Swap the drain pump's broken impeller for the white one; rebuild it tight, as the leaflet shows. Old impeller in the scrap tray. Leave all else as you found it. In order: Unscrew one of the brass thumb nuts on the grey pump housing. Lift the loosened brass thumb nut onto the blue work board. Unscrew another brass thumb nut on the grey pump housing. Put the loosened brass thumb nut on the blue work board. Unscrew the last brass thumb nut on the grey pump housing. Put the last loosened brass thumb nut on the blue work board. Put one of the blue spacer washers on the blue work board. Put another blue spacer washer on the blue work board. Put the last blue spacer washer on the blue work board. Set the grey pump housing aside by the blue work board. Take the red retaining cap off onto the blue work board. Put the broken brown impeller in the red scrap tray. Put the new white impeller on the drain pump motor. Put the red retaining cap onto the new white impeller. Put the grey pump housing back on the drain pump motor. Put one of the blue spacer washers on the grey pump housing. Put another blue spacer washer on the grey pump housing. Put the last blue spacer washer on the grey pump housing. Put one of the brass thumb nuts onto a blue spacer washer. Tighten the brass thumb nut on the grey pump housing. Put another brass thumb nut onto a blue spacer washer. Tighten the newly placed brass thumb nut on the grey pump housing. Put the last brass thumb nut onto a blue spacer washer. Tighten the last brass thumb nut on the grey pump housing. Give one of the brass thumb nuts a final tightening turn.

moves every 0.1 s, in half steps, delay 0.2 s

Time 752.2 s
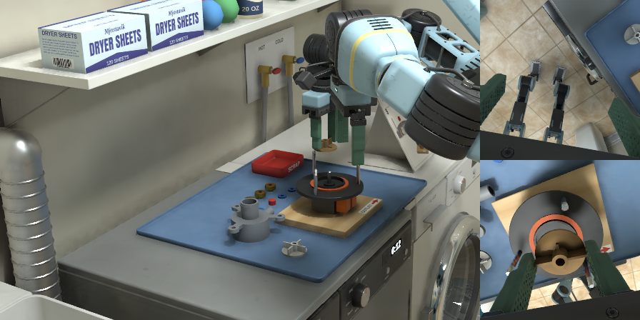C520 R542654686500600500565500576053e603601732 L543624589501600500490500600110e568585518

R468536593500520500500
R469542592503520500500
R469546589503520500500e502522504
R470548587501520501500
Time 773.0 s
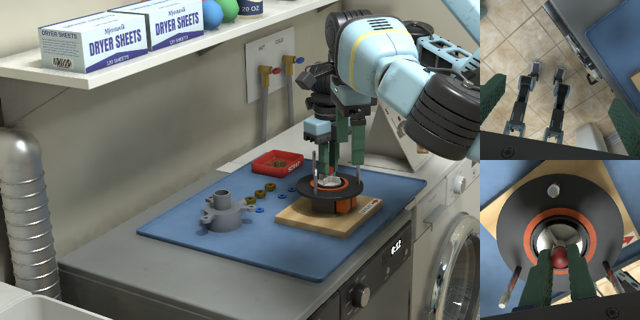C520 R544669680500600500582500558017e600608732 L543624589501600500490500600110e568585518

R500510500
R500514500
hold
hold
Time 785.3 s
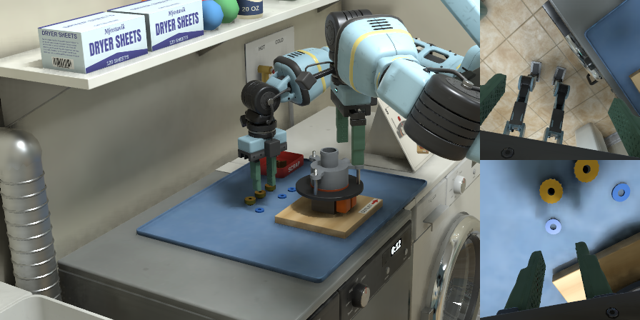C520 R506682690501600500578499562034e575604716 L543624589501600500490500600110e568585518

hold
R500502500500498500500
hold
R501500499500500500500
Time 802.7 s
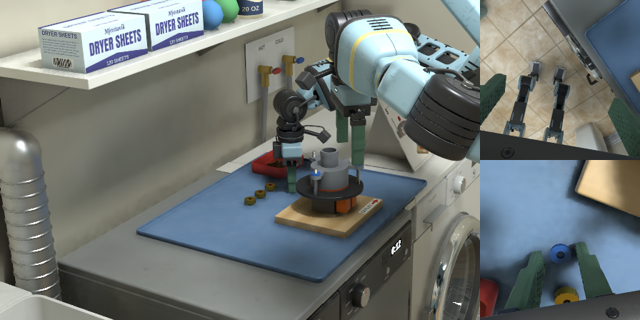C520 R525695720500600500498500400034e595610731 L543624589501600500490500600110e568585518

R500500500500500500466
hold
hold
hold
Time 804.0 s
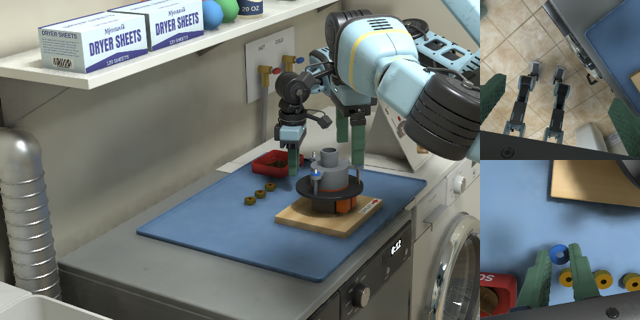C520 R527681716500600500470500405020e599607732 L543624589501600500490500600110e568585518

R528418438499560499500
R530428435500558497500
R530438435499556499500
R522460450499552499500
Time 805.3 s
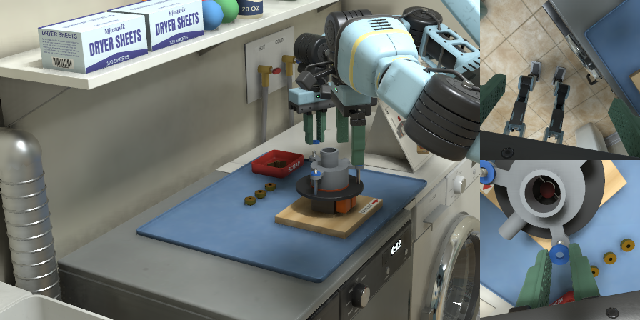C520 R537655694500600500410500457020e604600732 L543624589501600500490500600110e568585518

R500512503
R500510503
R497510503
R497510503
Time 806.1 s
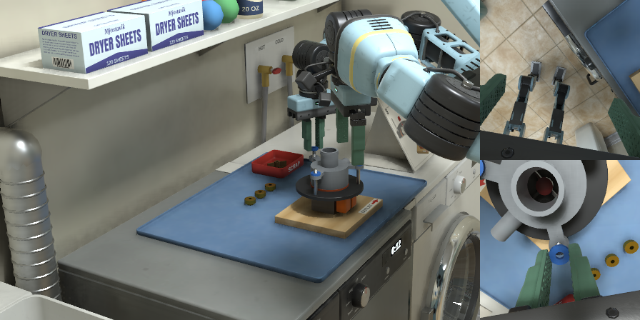C520 R536660695500600500410500457020e604602733 L543624589501600500490500600110e568585518

R500508500
R500510500
R500510500
R500510500
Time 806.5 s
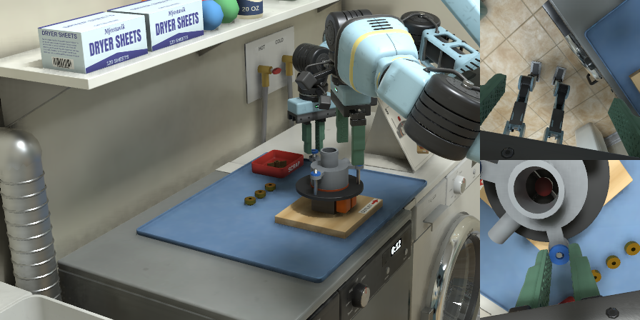C520 R536662695500600500410500457020e603602733 L543624589501600500490500600110e568585518

R500510500
R500510500
hold
hold
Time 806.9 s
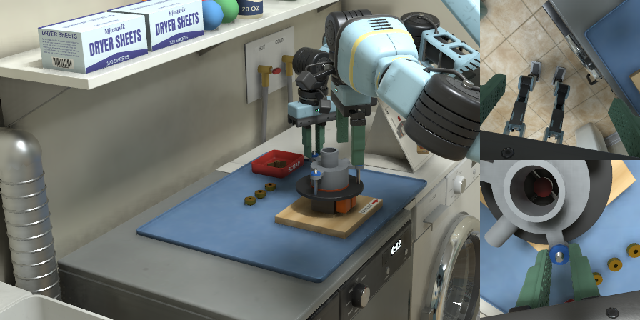C520 R536664695500600500410500457020e603603733 L543624589501600500490500600110e568585518

R500502500500500500514
hold
hold
hold
R501496499
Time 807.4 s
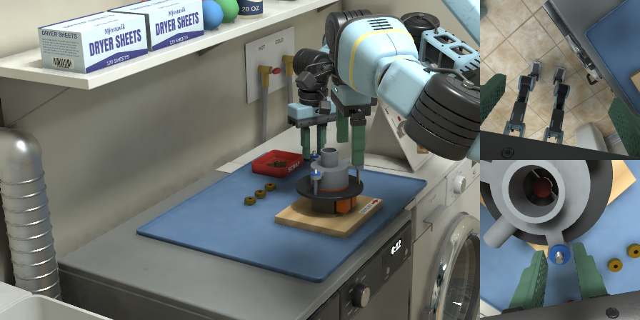C520 R536664695500600500410500457028e603603733 L543624589501600500490500600110e568585518

R501482499
R499468501500488500500
R490460505500456500500
R480468509500426500500
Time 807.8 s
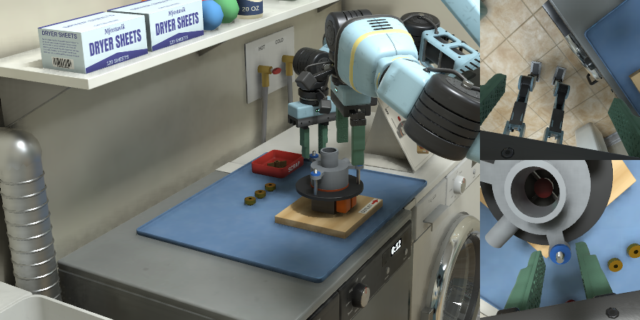C520 R537664695500600500410500457034e604603733 L543624589501600500490500600110e568585518

R465498517500412500500
R453530524501408499506
R443552529500406500500e460504484
R442564530500404500500e456512483
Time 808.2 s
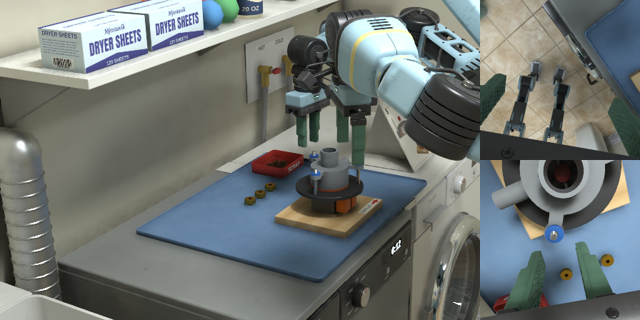C520 R532658697500600500440500420034e601599731 L543624589501600500490500600110e568585518

R442570530501404501500
R439570530500404503500
R439566530499406501500
R440562529499410501500
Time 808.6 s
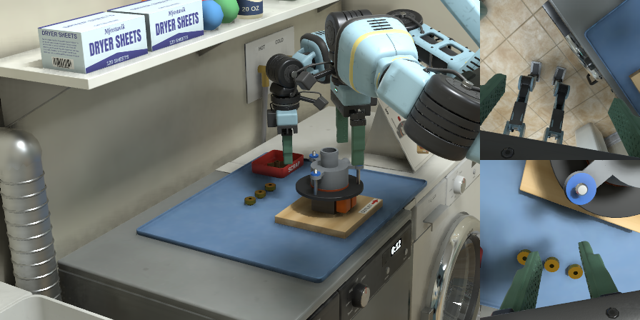C520 R522669703501600500498500400040e591600727 L543624589501600500490500600110e568585518

R448548526500412503500
R462530520500414503500
R478514512501440501500e484516491
R490504505501474501500
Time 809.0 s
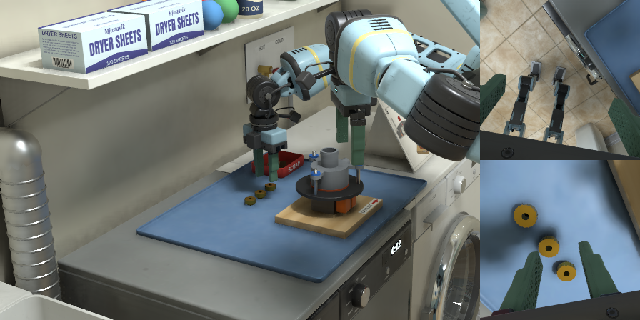C520 R508684710501600500569499427040e580605720 L543624589501600500490500600110e568585518

R499500501
hold
hold
R500510500
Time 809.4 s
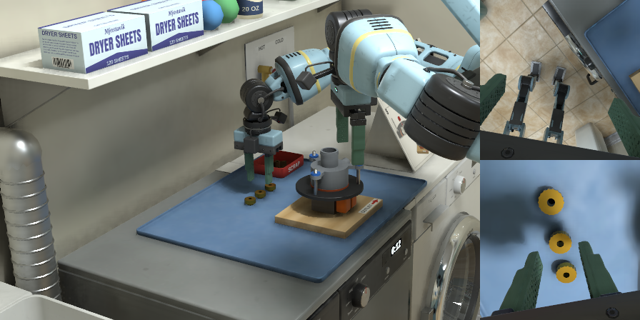C520 R505685712500600500586500449040e578607719 L543624589501600500490500600110e568585518

R500522500
R500534500
R500540500
R499536499
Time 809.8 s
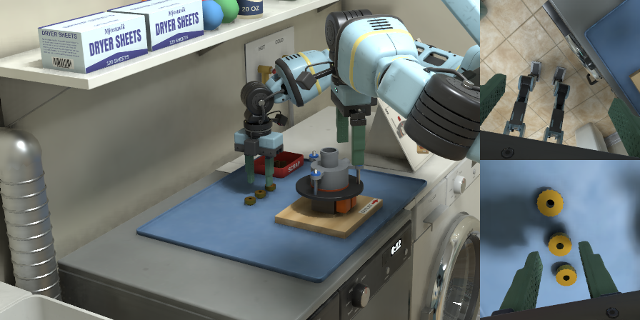C520 R505687712500600500586500448040e577607719 L543624589501600500490500600110e568585518

R499522499
R500510500
hold
hold
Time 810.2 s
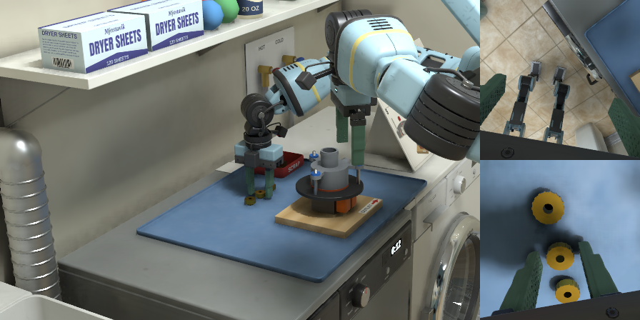C520 R505694711500600500586500448040e575610718 L543624589501600500490500600110e568585518

R500500500500500500460
hold
hold
hold
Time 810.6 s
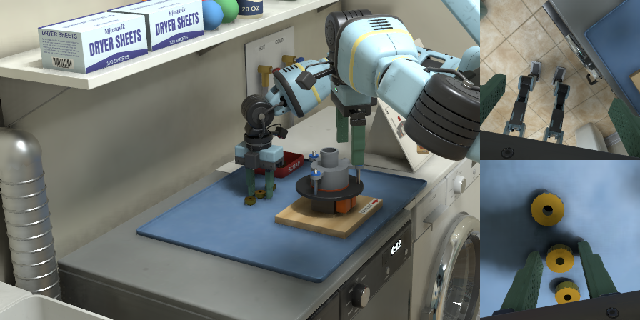C520 R505695712500600500586500448039e575610718 L543624589501600500490500600110e568585518

hold
hold
R501484499500486500500
R504464496500468500500
R518440490500448500500
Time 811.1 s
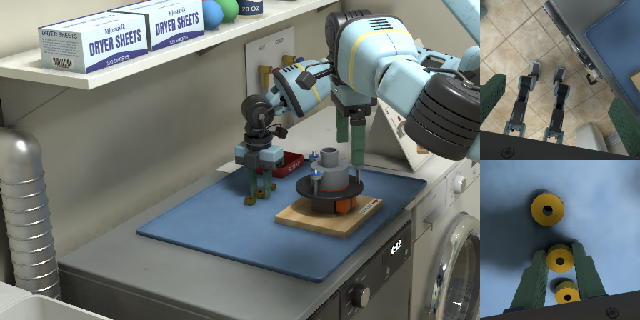C520 R505695712500600500586500448027e575610718 L543624589501600500490500600110e568585518

R533424482500432500500e543480530
R546416474500422500500
R554416469500416500500
R560418466501412499500
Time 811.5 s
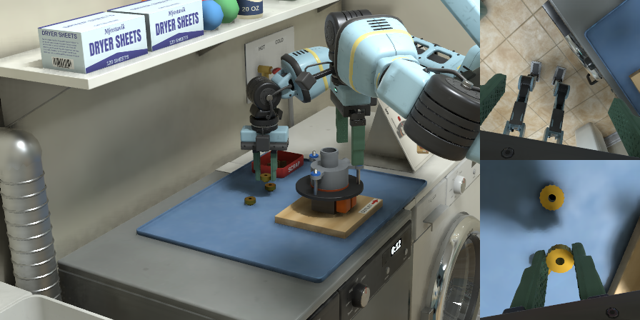C520 R508683709500600500599500483027e581606722 L543624589501600500490500600110e568585518

R565424462501410499500
R568428460500408497500
R571432457500406497500
R575438455500404497500e537510519
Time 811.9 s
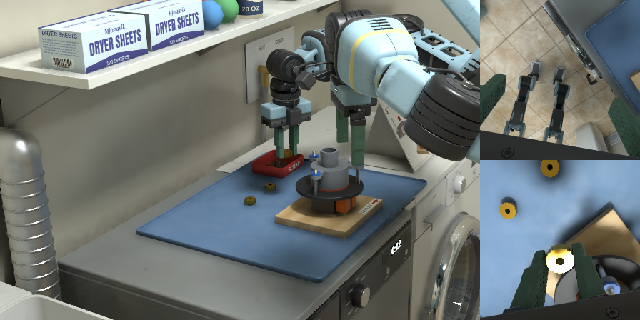C520 R523664700499600500584501554027e593603728 L543624589501600500490500600110e568585518

R581448452501404499500e532518516
R586462449501408499500
R587476448500412497500
R583498449500414497500
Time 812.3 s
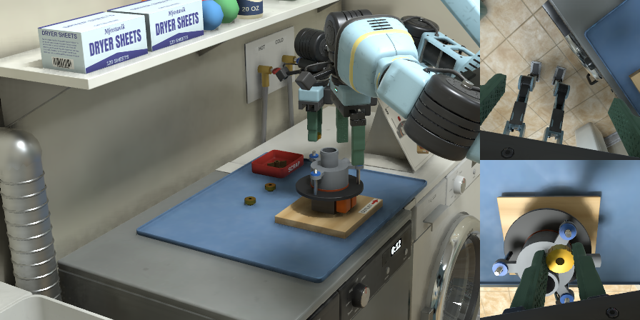C520 R539651690499600500528500596027e602605733 L543624589501600500490500600110e568585518

R573520454500416497500
R554530469500420497500
R532528481500428497500
R515516490499456499500
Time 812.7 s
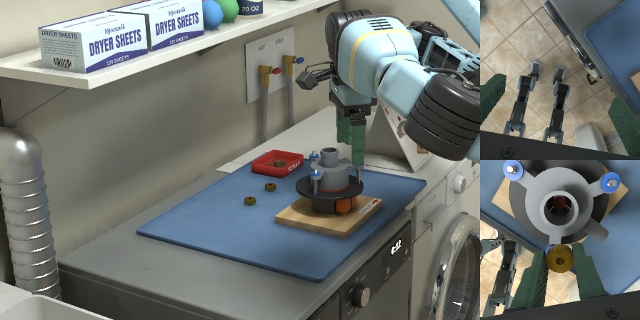C520 R556652680499600500465500594027e608609735 L543624589501600500490500600110e568585518

hold
R500500500500498500500
R500500500
R500502500
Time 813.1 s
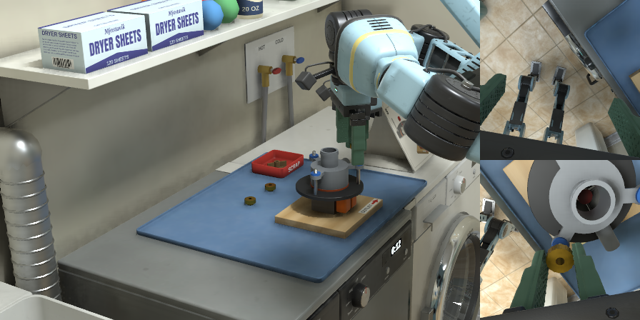C520 R559654678500600500441500581027e609611736 L543624589501600500490500600110e568585518

R501506501
R503508503
R504510501
R503512500
R503512500
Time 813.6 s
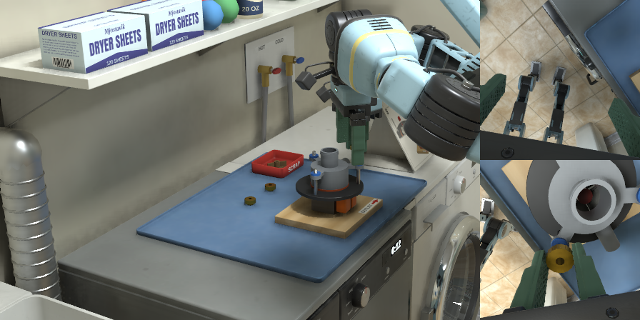C520 R559655679500600500441500581027e609611736 L543624589501600500490500600110e568585518

R503510503
R503510503
R501510501
R500508500
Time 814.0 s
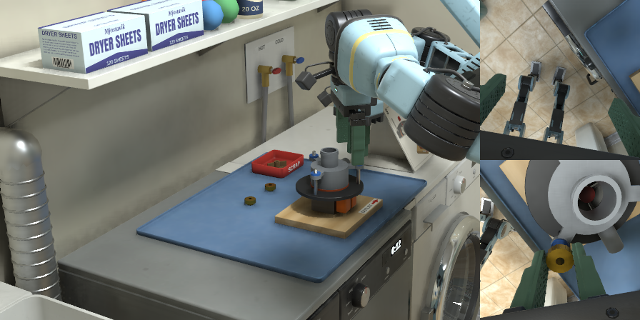C520 R560658679500600500441500581027e610613736 L543624589501600500490500600110e568585518

R500506500
R500506500
R500508500
R500510500
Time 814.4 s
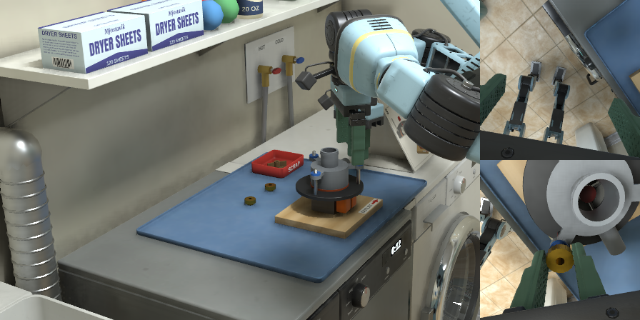C520 R560660679500600500441500581027e610614736 L543624589501600500490500600110e568585518

R500508500
hold
hold
R497504500500548500500
R497502500500596500500
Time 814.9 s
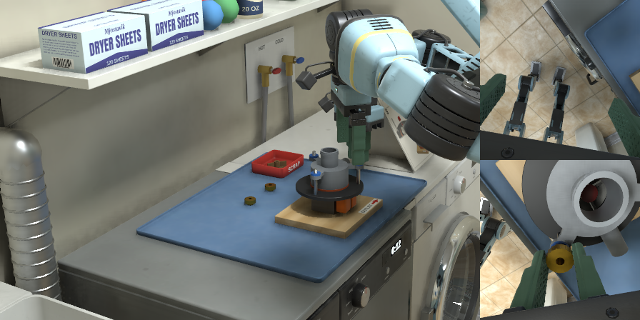C520 R560661679500600500441500581027e610614737 L543624589501600500490500600110e568585518

R499502499500612500500
R499502499500614500500
R499502499500614500500
R499502499500614500500
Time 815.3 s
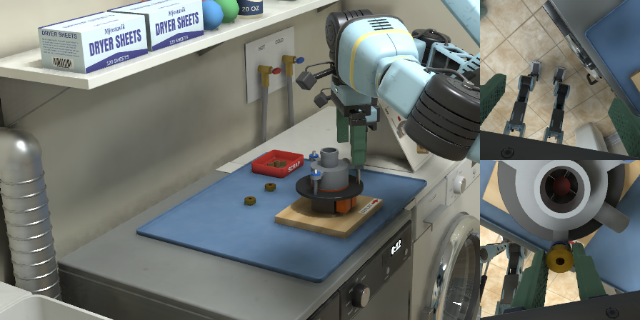C520 R560661679500600500492500600027e610614736 L543624589501600500490500600110e568585518

R499502499500614500500
R499502499500616500500e496506502
R499502499500616500500
R499502499500614500500
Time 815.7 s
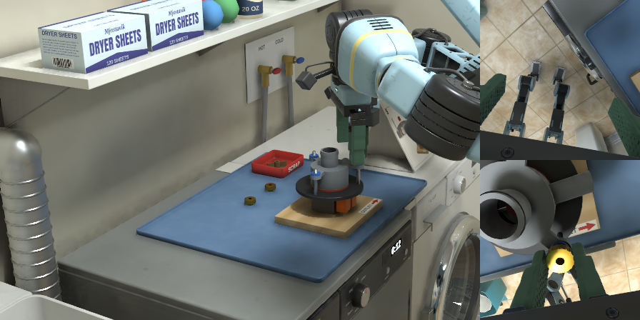C520 R560661679500600500562500578027e610613737 L543624589501600500490500600110e568585518

R499502499501614501500
R499502499501614501500
R499502499499614501500
R497500497499616501500
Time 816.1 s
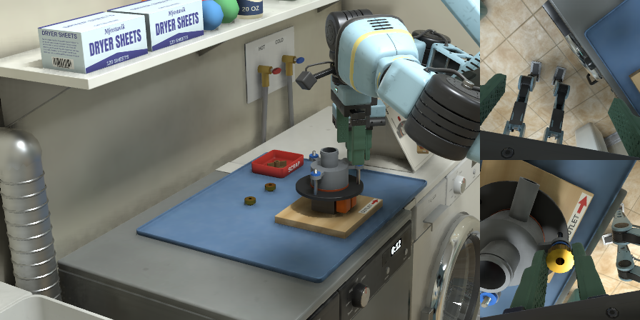C520 R560661679500600500600500505027e610614737 L543624589501600500490500600110e568585518

R497500497499616501500
R496500499500614503500
R496500499501614501500
R496500499499614501500
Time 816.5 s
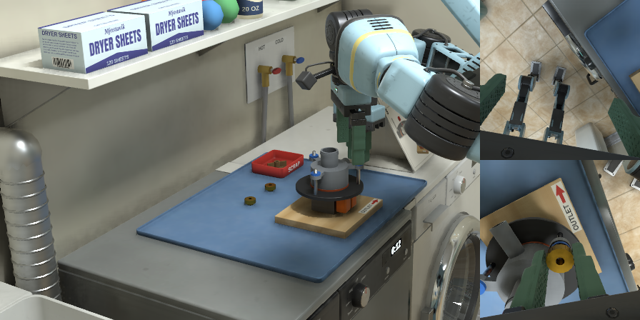C520 R560661679500600500561500421027e610614737 L543624589501600500490500600110e568585518

R497500500500616503500
R497500500501616501500
R497500500500614500500e499502501
R497500500500614500500
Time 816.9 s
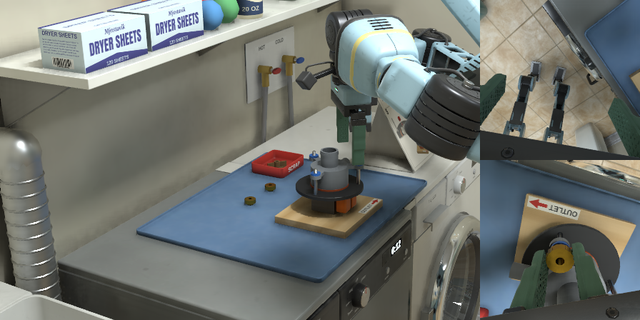C520 R560661679500600500480500402027e611613737 L543624589501600500490500600110e568585518

R497500500501614501500
R497500500501614501500
R497500500500610500510
R497500500500540500500
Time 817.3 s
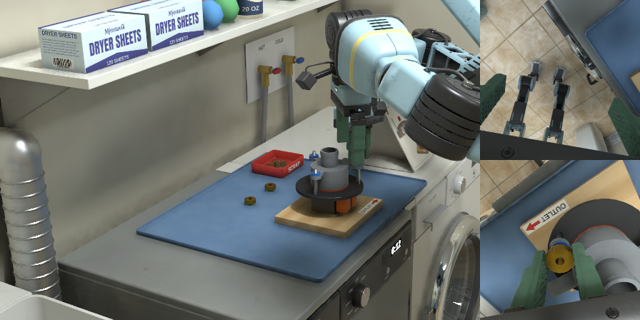C520 R560661679500600500413500450027e610613737 L543624589501600500490500600110e568585518

R497500500500448500500
R500500500500398500500
R500500500500388500500e499506501
R500500500500386500500
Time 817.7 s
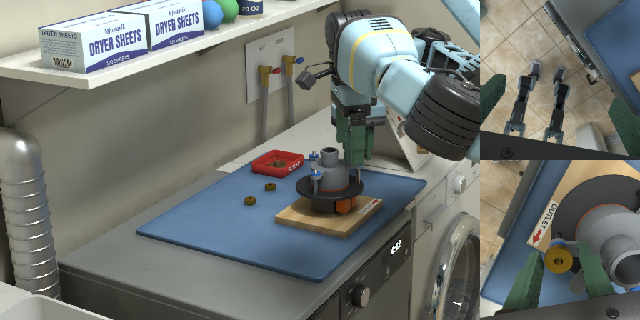C520 R560661679501600500401500483037e610613736 L543624589501600500490500600110e568585518

R500500500500386500500
R500500500500388500500
R500500500500388500500
R500500500500386500500
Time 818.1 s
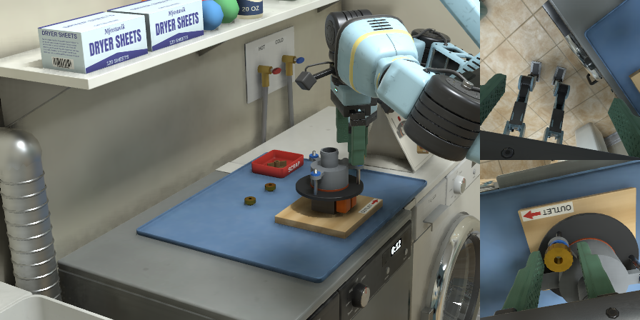C520 R560661679500600500456500410037e610613736 L543624589501600500490500600110e568585518

R500500500500386500500
R500500500500388500500
R500500500500388500500
R500500500500386500500
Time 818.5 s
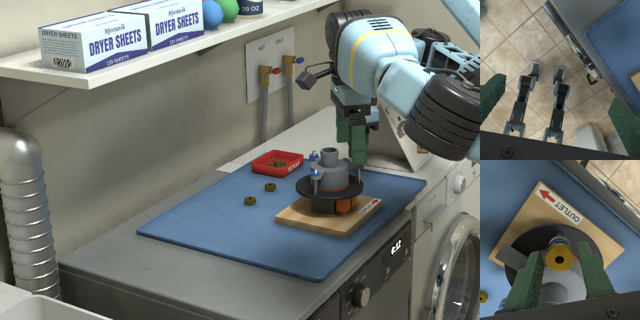C520 R560661679500600500539500408037e610613736 L543624589501600500490500600110e568585518

R500500500500386500500
R500500500500386500500e500506503
R500500500500388500500
R501502501501388499500
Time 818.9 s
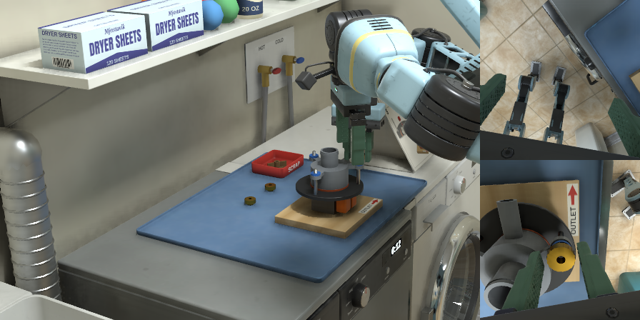C520 R560661679500600500595500469037e610613736 L543624589501600500490500600110e568585518

R500500500500386500500
R500500500500386500500
R500500500500388500500
R500500500501388499500
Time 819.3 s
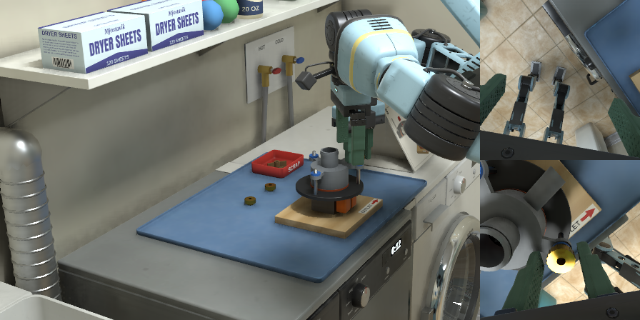C520 R560662679500600500591500542037e610614737 L543624589501600500490500600110e568585518

R500500500501386499500
R500500500500386500500
R500500500500388500500e499506501
R500500500500388500500
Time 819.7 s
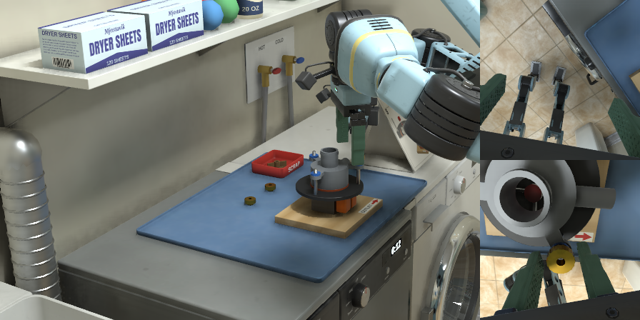C520 R560661679500600500517500598037e610613736 L543624589501600500490500600110e568585518

R500500500501416499500
R500500500500462500500
hold
R500500500500500500500
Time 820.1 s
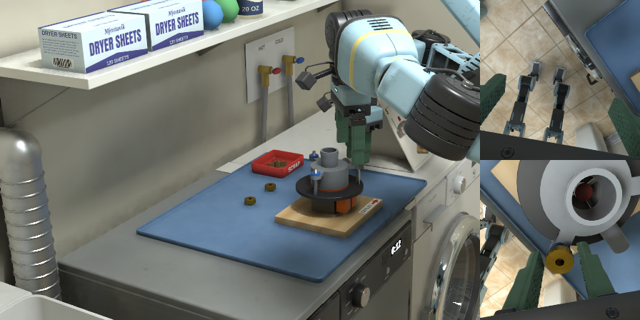C520 R560661679500600500444500583037e610614737 L543624589501600500490500600110e568585518

R500500500500500500463
R500500500500530500500
R500500500500576500500
R500500500500604500500
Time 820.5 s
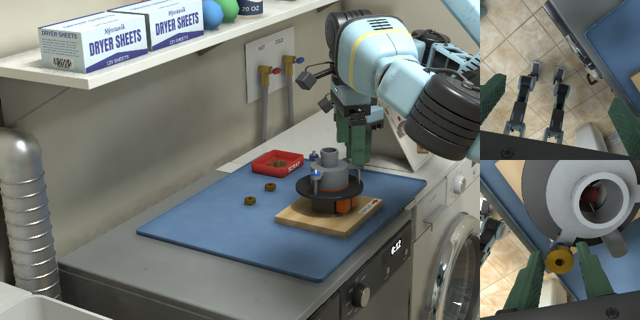C520 R560661679500600500441500581035e610614737 L543624589501600500490500600110e568585518

R500500500500612500500
R500500500500614500500
R500500500500614500500
R500500500500614500500
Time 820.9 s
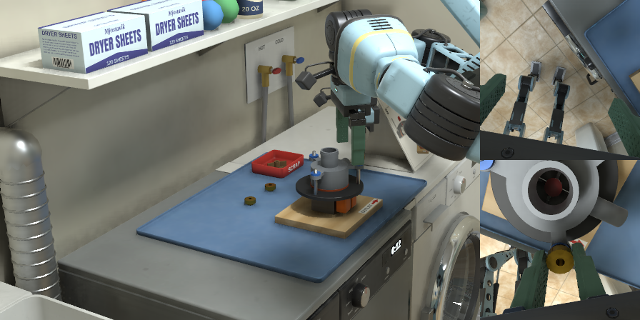C520 R560661679500600500505500600027e610614737 L543624589501600500490500600110e568585518

R500500497500614500500e496504502
R500500497500614500500
R500500497500612500500
R500500497499612501500
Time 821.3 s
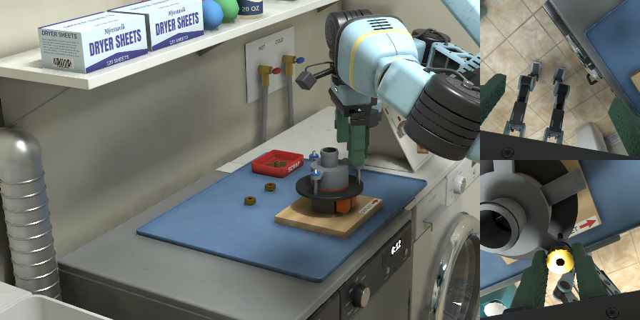C520 R560662679500600500579500561027e610614737 L543624589501600500490500600110e568585518

R499500499499614501500
R497500497500614500500
R497500497500614503500
R497500497500614503500
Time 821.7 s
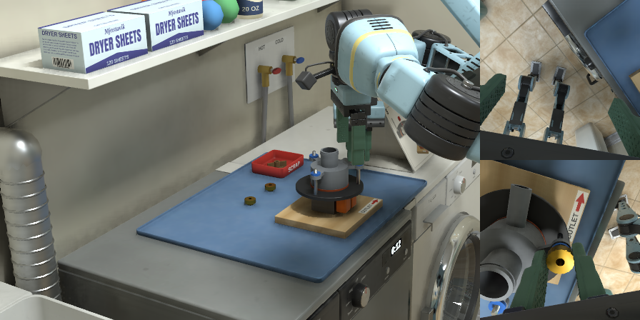C520 R560662679501600500598499480027e611614737 L543624589501600500490500600110e568585518

R497500497499612501500
R496500499499612501500
R496500499500614503500
R496500499500614503500
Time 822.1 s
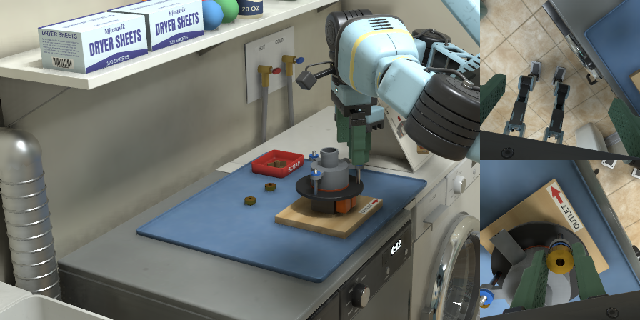C520 R561662679501600500550500413027e611614737 L543624589501600500490500600110e568585518

R496500499500614503500e497504500
R494500500501614501500
R494500500500614500500
R496500502500612503500
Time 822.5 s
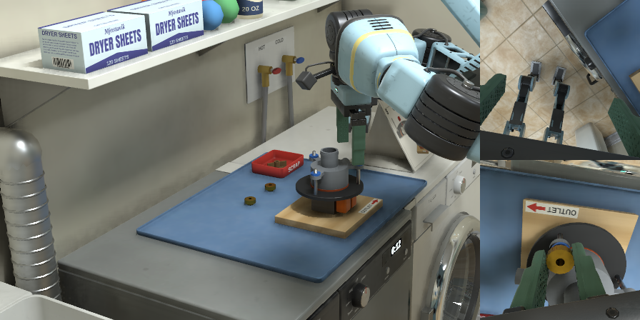C520 R561662679500600500477500403027e611614737 L543624589501600500490500600110e568585518

R496500502501612501500
R496500502500614500500
R496500502500572500510
R496500502501482501500
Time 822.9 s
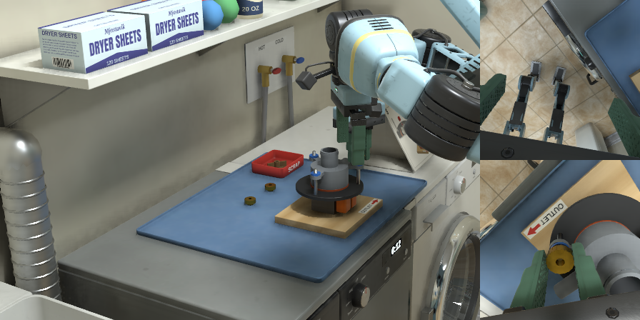C520 R560662679501600500407501462027e610613736 L543624589501600500490500600110e568585518

R499500501501412501500
R500500500500388500500
R501500499500386500500
R500500500500386500500e500506503
